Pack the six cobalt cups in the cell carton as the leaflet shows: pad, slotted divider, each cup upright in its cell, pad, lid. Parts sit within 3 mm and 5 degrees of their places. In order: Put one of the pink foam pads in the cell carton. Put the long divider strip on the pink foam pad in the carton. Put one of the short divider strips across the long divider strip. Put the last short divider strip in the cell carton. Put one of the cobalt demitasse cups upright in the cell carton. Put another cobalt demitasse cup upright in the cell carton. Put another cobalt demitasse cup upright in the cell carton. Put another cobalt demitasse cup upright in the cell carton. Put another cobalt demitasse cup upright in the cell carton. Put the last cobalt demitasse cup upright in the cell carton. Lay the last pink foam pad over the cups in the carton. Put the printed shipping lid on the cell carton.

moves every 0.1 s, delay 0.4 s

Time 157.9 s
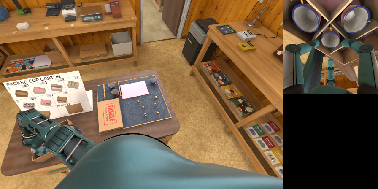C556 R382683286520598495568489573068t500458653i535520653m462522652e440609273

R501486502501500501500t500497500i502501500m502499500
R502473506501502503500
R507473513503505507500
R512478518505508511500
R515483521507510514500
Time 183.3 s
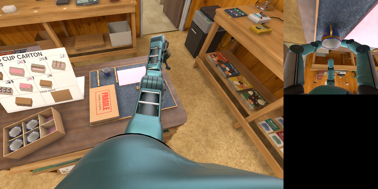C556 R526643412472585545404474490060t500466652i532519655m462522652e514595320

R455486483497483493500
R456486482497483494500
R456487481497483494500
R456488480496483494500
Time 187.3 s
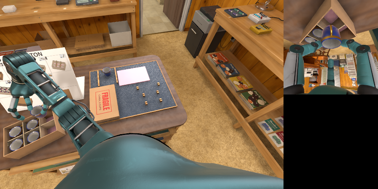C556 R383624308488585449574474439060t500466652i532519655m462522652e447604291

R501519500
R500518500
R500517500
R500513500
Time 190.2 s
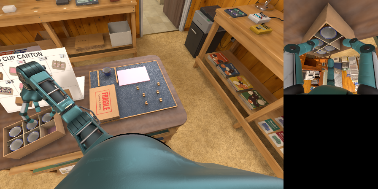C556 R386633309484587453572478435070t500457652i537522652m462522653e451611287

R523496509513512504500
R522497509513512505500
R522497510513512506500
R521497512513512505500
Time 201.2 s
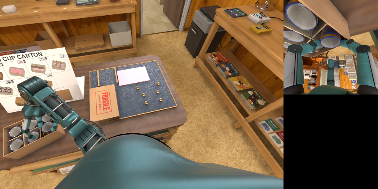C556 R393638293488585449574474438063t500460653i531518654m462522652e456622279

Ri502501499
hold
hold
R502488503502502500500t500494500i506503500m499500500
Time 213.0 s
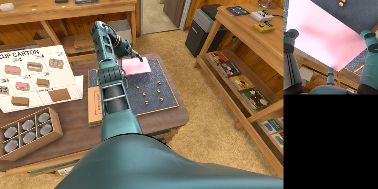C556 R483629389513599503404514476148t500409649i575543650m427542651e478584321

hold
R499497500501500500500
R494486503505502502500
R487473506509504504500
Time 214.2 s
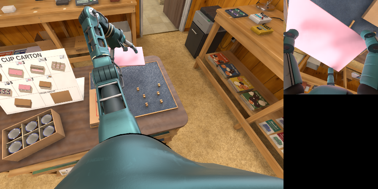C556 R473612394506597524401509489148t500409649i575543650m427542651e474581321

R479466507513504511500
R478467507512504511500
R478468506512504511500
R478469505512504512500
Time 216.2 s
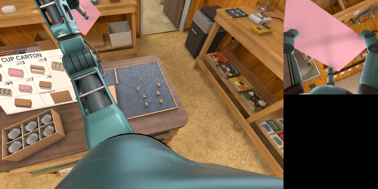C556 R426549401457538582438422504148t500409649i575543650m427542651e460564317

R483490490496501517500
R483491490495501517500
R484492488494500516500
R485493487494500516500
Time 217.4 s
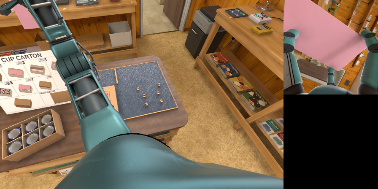C556 R404538387443518580505403525148t500409649i575543650m427542651e456566315

R494500493495500505500
R488501486490500510500
R485502482487501512500
R485503481486501511500
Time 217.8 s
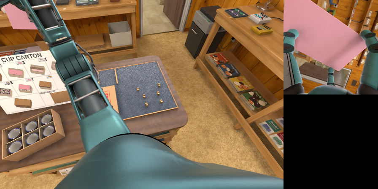C556 R401537384442518579514406532148t500409649i575543650m427542651e456567314

R486504481486500510500
R487505481486500509500
R487505480485500507500
R488506480484500506500
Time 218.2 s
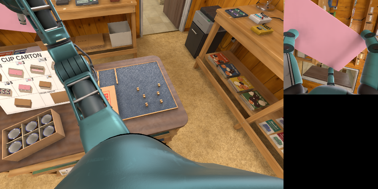C556 R396538379440521577525413543148t500409649i575543650m427542651e455567314

R488507480484500506500
R488508480484499505500
R489508480484499505500
R490509479483500504500
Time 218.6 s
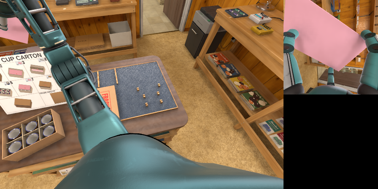C556 R390540370437529572536429560148t500409649i575543650m427542651e453568312

R490511478483500503500
R490512478483501502500
R490513478483501502500
R491514477483501501500
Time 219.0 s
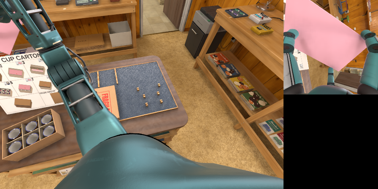C556 R386543362435539565540446574148t500409649i575543650m427542651e451568311

R493516477484501499500
R493517477484502497500
R494519476483502496500
R494521475483503496500
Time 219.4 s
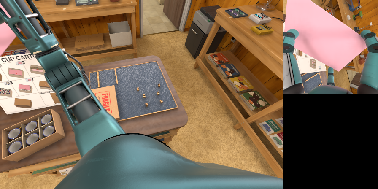C556 R381549351433553552544471585148t500409649i575543650m427542651e449570309

R495523476484504495500
R496524475485504495500
R497526475485504494500
R498528475485505492500
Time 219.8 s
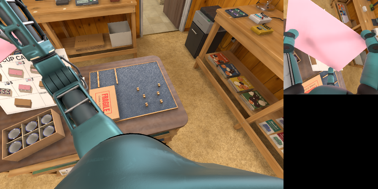C556 R378557340437567539546492589148t500409649i575543650m427542651e446573306

R499531476486506491500
R499533476487506491500
R500534477488507491500
R501536477489507490500
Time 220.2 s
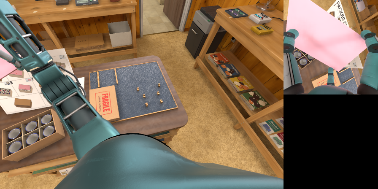C556 R376569329445580525551508585148t500409649i575543650m427542651e444578302

R502538477490508489500
R503540477490508488500
R504541477491508488500
R505542477492509488500
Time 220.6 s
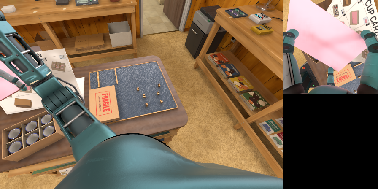C556 R376583318458590513561517577148t500409649i575543650m427542651e442586297

R505542478493509488500
R505542479493509488500
R505537481493508490500
R504530485495506492500
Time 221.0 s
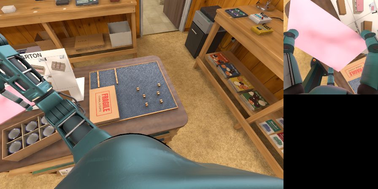C556 R378598309473596504571517568148t500409649i575543650m427542651e441596290

R502517492497503495500
hold
hold
hold
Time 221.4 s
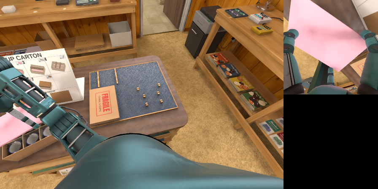C556 R381618298493600495583509555148t500409649i575543650m427542651e442605283

hold
hold
R500506499500500501500
R500512499
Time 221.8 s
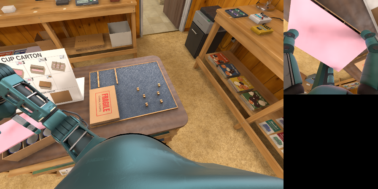C556 R382623296497600492585507552148t500409649i575543650m427542651e442607282

R501515500500500501500
R500515500500500501500
R500514500500500501500
R500511500500500501500
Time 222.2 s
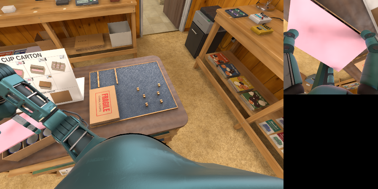C556 R381624296496600492585507552148t500409649i575543650m427542651e443607281

R499508500
R498506500
R498505499501500501500
R499505499501500502500
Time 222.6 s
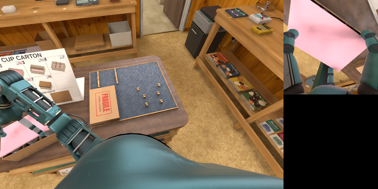C556 R381630296495600492585508552148t500409649i575543650m427542651e445611280

R500505499501499503500
R501505500500500504500
R502506500499500504500
R502506501498500504500
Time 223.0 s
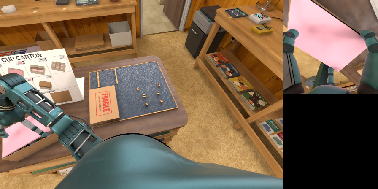C556 R381633296494600492585509552148t500409649i575543650m427542651e446613279

hold
R500501500
hold
hold
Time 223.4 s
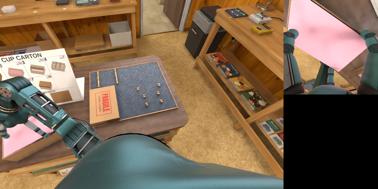C556 R381636296489599493584513553148t500409649i575543650m427542651e449616278

Ri506503497m494504497
Ri510506495m489506495
Ri511506494m489506494
Ri506504496m492505495
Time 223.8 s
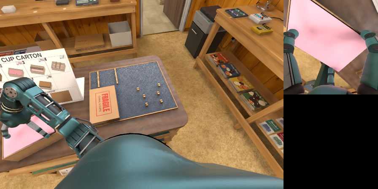C556 R381637296487599491584516552148t500409649i575543650m427542651e450617279

Ri499499501m499501500
Ri496498503m502499502
Rm503498503
Ri497498502
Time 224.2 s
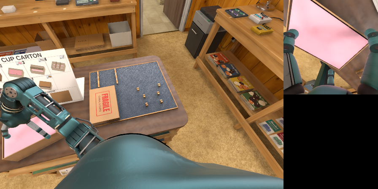C556 R381637296487599491584516552148t500409649i581547647m421546648e450617278

hold
hold
R500499500
R500495500e500494500
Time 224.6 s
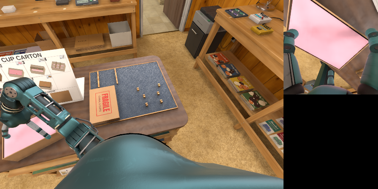C556 R381637296487599491584516552148t500409649i582547647m418547647e450617278

R500489500e501488500
R500484500e501484500
R501480500e500481500
R500476500e499478501
R500475500e499477501
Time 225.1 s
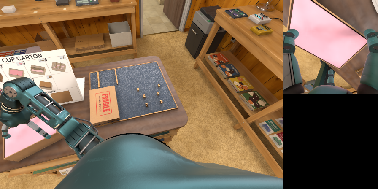C556 R381636296487599491584516552148t500409649i580546648m419547648e450617278

R500476500e499477501
R500478500e500478501
R500479500e500479500
R500479500e500479500
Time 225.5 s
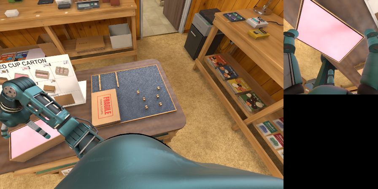C556 R381636296487599491584516552148t500409649i580546648m419547648e450617279

R500479500e500479500
R500478500e500479500
R500480500e500480500
R500481500e501481500
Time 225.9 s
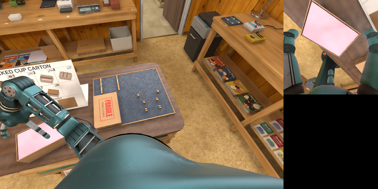C556 R381635296487599491584516552148t500409649i580546648m419547648e449618279

R500481500e501481500
R500480500e500480500
R500480500e500480500
R500481500e501480500
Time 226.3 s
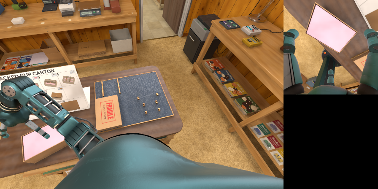C556 R381635296487599491584516552148t500409649i580546648m419547648e449616279

R500479500e500479500
R501479500e500479500
R500479500e500479500
R500481500e501480500
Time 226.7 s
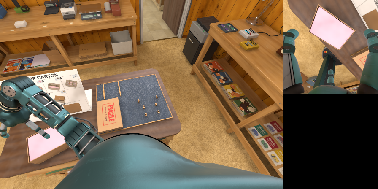C556 R381635296487599491584516552148t500409649i580546648m419547648e449617279

R500484500e502482499
R500490500e502487499
R500495500
hold
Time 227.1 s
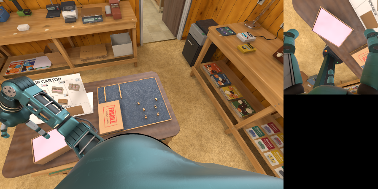C556 R381635296487599491584516552148t500409649i580546648m419547648e449616279

hold
R500499500
hold
Rt500499499m501499500
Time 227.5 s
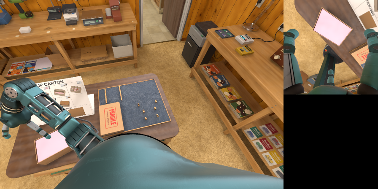C556 R381637296487599491584516552148t500409649i580546648m419547648e450617279

R503501502502498502500t500493495i504502496m496502496
R506502505505495503500t500488491i509505492m491505492
R509503508508491505500t500488490i510506491m489506491
R511504511510489506500t500492494i508505494
R513506512511488507500
R514507512512487507500
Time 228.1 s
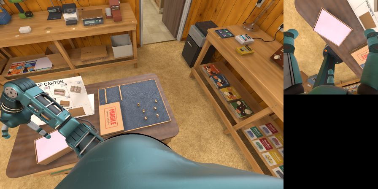C556 R381637296486599492583516554148t500407648i581547648m420546648e450618278

R514507512513487506500
R514507512513487505500
R514508512512487504500
R514508513513487504500
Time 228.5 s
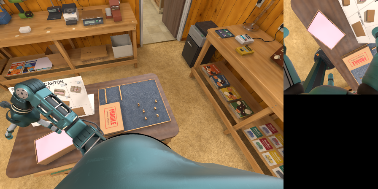C556 R386639301478597503572514568148t500395639i591552640m410552640e455622278

R514508514514488503500
R513508514514488503500
R512508515514489503500
R512507517515489503500
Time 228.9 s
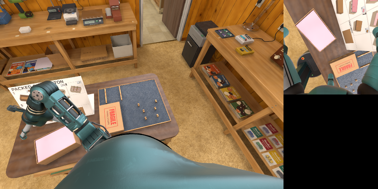C556 R391642306467593516556505583148t500395639i591553639m410552640e462627277

R511507517515489502500
R511508518516490501500
R510508518516491500500
R511508518516491499500
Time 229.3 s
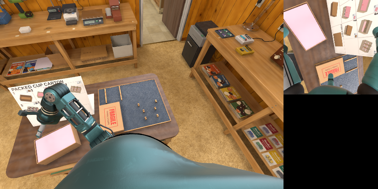C556 R396645312459587527542492590148t500395639i591553639m410552640e468631275

R512508518516490497500
R512509518516490496500
R512509519515491494500
R512509519514491493500
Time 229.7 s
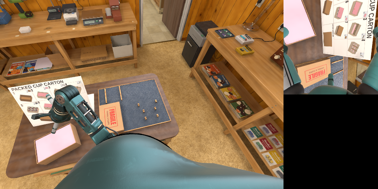C556 R401648321451577541526468591148t500395639i591553639m410552640e473634273

R511509518514491491500
R511509518513491490500
R511509517512491489500
R512510516511491488500
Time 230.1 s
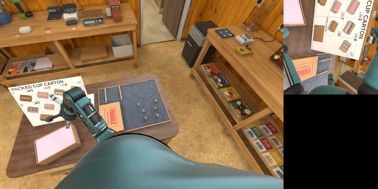C556 R406652329448569551511446584148t500395639i591553639m410552640e476636272

R512512514510491487500
R513513513509490486500
R514513511508490486500
R515514510507491486500
